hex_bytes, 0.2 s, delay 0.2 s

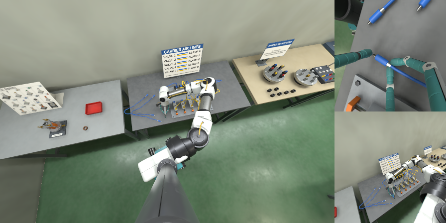R -26 1124 411, 2 94 -33, -6 33 94, 28, tips 0 -47 199, 6 4 199, -6 3 200. Base. Head -28 69. Camera 1139, 0 93 36, 100 0 0

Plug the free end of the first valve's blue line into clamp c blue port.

8008057F09C580C7F7D7D800800800800800800800800800800800800800800
